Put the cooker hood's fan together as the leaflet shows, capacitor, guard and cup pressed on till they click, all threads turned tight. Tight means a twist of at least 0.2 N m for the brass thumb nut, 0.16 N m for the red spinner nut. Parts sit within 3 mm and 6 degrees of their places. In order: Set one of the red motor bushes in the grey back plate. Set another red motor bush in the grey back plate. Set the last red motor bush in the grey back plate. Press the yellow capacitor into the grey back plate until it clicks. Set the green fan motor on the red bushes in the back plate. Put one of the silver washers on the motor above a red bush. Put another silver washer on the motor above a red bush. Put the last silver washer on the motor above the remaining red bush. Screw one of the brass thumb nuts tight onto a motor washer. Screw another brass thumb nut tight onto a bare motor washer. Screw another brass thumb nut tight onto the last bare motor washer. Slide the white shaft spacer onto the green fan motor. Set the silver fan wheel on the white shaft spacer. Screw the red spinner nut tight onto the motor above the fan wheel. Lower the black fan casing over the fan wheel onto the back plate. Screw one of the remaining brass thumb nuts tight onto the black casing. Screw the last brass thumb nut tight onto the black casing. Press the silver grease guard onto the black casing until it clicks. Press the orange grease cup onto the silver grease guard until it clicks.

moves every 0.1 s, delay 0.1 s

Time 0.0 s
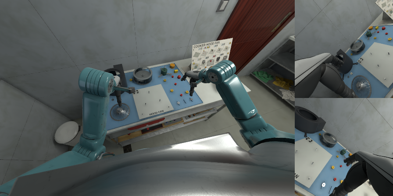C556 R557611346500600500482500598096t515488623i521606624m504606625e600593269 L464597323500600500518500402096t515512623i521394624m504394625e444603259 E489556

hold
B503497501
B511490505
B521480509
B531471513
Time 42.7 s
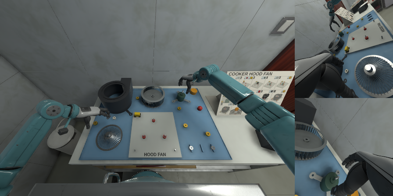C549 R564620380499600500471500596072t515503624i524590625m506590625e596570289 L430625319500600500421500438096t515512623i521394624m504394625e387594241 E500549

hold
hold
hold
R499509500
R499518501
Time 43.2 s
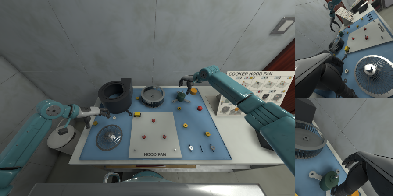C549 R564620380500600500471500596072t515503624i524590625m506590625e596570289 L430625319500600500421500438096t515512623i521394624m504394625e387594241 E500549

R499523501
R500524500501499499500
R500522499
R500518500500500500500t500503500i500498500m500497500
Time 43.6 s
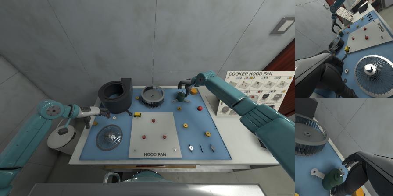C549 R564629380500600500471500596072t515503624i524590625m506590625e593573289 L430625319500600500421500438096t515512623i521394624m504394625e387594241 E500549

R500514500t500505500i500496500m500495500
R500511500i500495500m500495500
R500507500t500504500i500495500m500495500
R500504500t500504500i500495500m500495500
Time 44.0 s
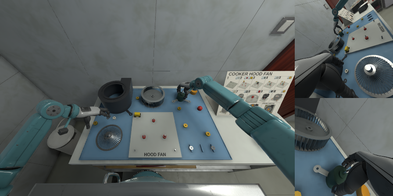C549 R564636380500600500471500596063t516507624i524586625m506586625e590576289 L430625319500600500421500438096t515512623i521394624m504394625e387594241 E500549

R500503500t499504500i500495500m500495500
Rt499504500i500495500m500495500
Rt500504500i500495500m501500500
Rt500506500i500498500m500498500
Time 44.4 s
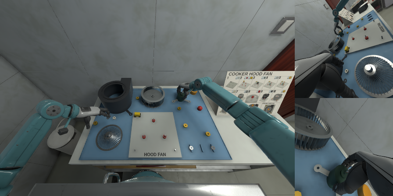C549 R564637380500600500471500596055t515511624i524581626m506581625e590576289 L430625319500600500421500438096t515512623i521394624m504394625e387594241 E500549

Rt501518498i499492499m500492498
Rt502530494i499486498m500485496
Rt503532493i499484498m500484496
R500497500t503534492i498482497m499482496
R499493500i498482497m499482496
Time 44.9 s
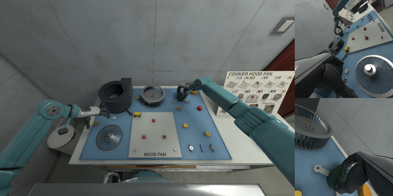C549 R564637380500600500471500596051t515513624i524580625m507580625e590576289 L430625319500600500421500438096t515512623i521394624m504394625e387594241 E500549

R496486496
R491479491
R484477482e518496490
R478478473e519499487
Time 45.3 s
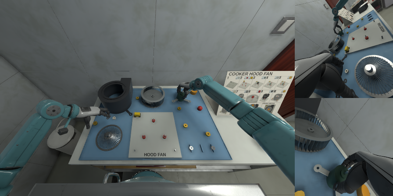C549 R561632377500600500471500596051t515513625i524579625m506580625e595575286 L430625319500600500421500438096t515512623i521394624m504394625e387594241 E500549

R472482466e517502486
R470485464e513504487
R468488462e508506489
R468489462e505506490
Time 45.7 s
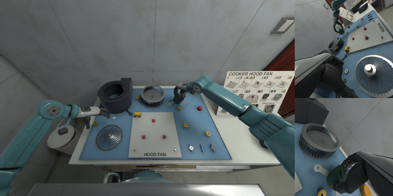C549 R551627364500600500471500596051t516513625i524579625m506580625e600576281 L430625319500600500421500438096t515512623i521394624m504394625e387594241 E500549

R468491462e502507492
R468492461e499508494
R468493461e496509496
R468494462e493510497
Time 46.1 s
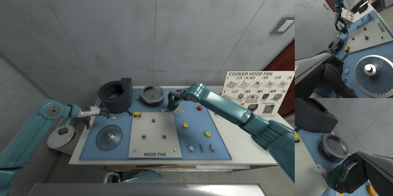C549 R538624348500600500471500596051t516513625i524579625m506579625e601580277 L430625319500600500421500438096t515512623i521394624m504394625e387594241 E500549

R468495462e490511498
R468496461e487513499
R469498462e484514499
R470500463e482514499
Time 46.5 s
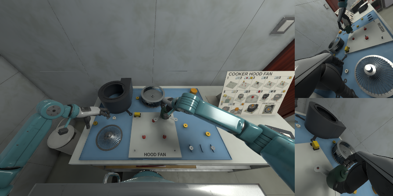C549 R522623329500600500471500596051t516513625i524579625m506579625e595587276 L430625319500600500421500438096t515512623i521394624m504394625e387594241 E500549

R472501467e482514499
R476503471e482513498
R482505477e486511497
R487506483e490508497
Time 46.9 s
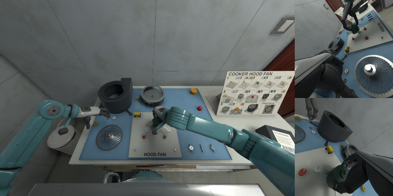C549 R512624317500600500471500596051t516513625i524579625m506579625e589592275 L430625319500600500421500438096t515512623i521394624m504394625e387594241 E500549

R492506491e494505498
R496505496e498503498
Re500501499
hold
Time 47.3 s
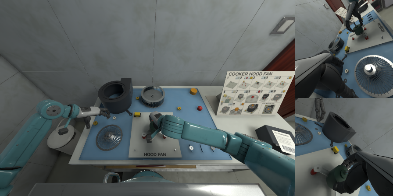C549 R508628312500600500471500596051t516513625i524579625m506579625e586594274 L430625319500600500421500438096t515512623i521394624m504394625e387594241 E500549

hold
R500499500
R499500501500500498500
R499501501
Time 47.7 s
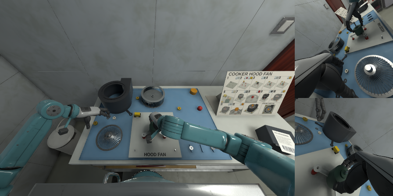C549 R508629312501600500471500596051t516513625i524579625m506579625e585595274 L430625319500600500421500438096t515512623i521394624m504394625e387594241 E500549

R499502500501499499500t501534491
R500503500
R501503500
R500503500
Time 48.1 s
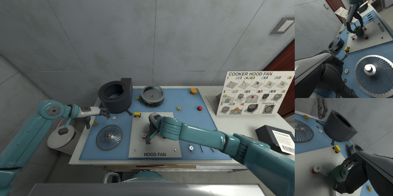C549 R508631313502600501470500595051t516513624i524579625m506580625e585595273 L430625319500600500421500438096t515512623i521394624m504394625e387594241 E500549

R500504499
R500503499
R500503500
R500503500
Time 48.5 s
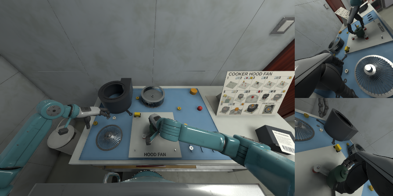C549 R508633313502600501470500595051t515513624i524579625m506580625e586596272 L430625319500600500421500438096t515512623i521394624m504394625e387594241 E500549

R500503500
R500501500
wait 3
Li498500500m500512501
Li496500500m500543488
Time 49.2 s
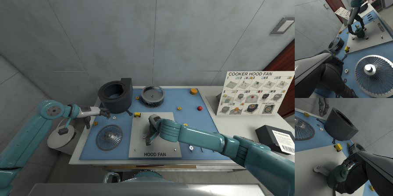C549 R508634313502600501470500595051t515513624i524579625m506580625e586596272 L430625319500600500421500438096t515512623i521394624m504394625e387594241 E500549

Li495500500m501558464
Lm502542455
Li498500500m502518467
hold
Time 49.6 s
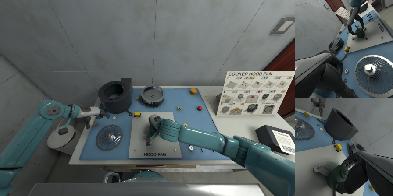C549 R508634313502600501470500595051t515513624i524579625m506580625e586596272 L430625319500600500421500438072t515512623i516396624m505454586e387594241 E500549

Lm500502493
Lm500501495
R500502500t501519497i499490499m500490498 L500497501500498500500t500495501i500505501
Rt500502500i500499500m500499500 L500491502500494500500t500490501i500510501
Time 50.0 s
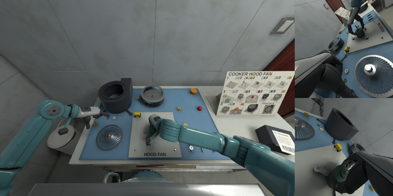C549 R508634313502600501470500595051t515513624i524579625m506580625e586596272 L430625319500600500421500438072t515512623i516394624m506456576e387594241 E500549

R500501500t500499500i500501500m500501500 L500485505500487500500t500488501i500512501
R500500500t500499500i500502500m500502500 L500481509500477500500t500489499i500513495
Rt500499500i500502500m500502500 L500481513500468501500t500489494i500513488
R500499500t500498500i500503500m500502500 L501484514500462501500t500488486i501513483e520515510
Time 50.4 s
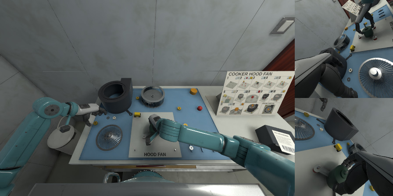C549 R508634313502600501470500595056t515510624i524581626m506582626e586596272 L430618322500600500440500420048t515497624i516413622m506457574e389596243 E500549

R500498500t500493500i500507500m500507500 L501488515500459500500t501489484i501510488e527518514
R500497500t500493500i500508500m500508500 L500491516501458500500t501491488i501510494e530517518
R500496500t500495500i500505500m500505500 L500495516501458500500t501489494i500505499
R500495500t500499500 L500501515500459500500i500505500
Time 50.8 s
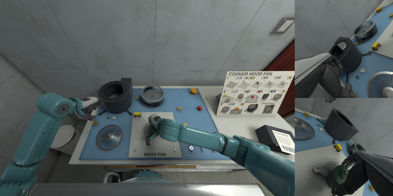C549 R508634313502600501470500595068t515505624i524588626m506588626e585596272 L430614327500600500489500401028t517484608i517426608m506457574e398601247 E500549

R500492500 L500509515500459500500t500496499i501506498m500500499
R500487500 L500518516500459501500t499504500i500502500m500499500
R508483503500499500500 L500532514500463501500t500500501
R523481507500496500500e525483504 L500549510500472501500t500499500
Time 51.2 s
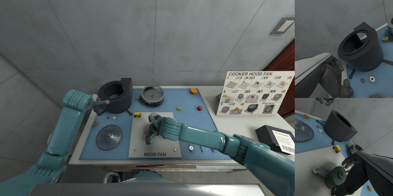C549 R508629313502600501470500595071t515504624i524589626m506589626e586594274 L430619335500600500554500416020t516479606i517432607m506456574e417607257 E500549

R538481511499492500500 L500557506500482501500
R549484515499489501500 L500554502t500498500m500501500
R555488517500488501500 L500543500e500504488
R557492518500488500500 L500529499
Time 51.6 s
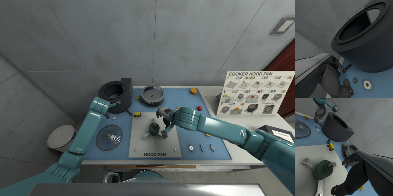C549 R523622317502600500460500592071t515504624i524589626m506589626e601585272 L430638337500600500572500430018t517477606i517431608m506456574e423609253 E500549

R557494518500488500500 L499517500
R557496519500488501500
R557497518499487501500
R557499518499487500500 L500500499
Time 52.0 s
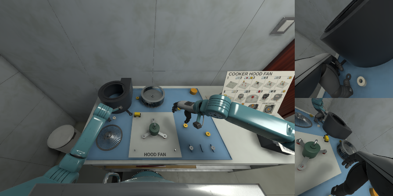C549 R547619325501600501444500583071t515504624i524589626m506589626e620569262 L430647337499600500571500430017t517476607i517431608m506457574e422610251 E500549

R557501518500488500500
R557503517500488500500
R552505516500488500500
R543509514500490500500
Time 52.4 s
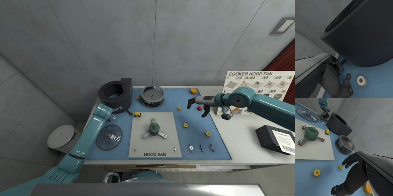C548 R572620332501600500430500571071t515504624i524589626m506589626e626559256 L430647337499600500571500430017t517476607i517431608m506457574e422610251 E500549

R531511510500492500500
R518511505500495500500
R508508502
R502504501
